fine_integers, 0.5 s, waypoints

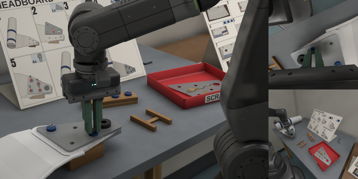R 263 252 75, 1 0 -100, 5 100 0, 9. Base. Camera -519 575 530, 81 -43 -40, -47 -88 1
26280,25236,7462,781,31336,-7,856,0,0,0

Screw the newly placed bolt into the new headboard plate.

26201,25303,7436,18118,25635,75,0,-6,-1,1
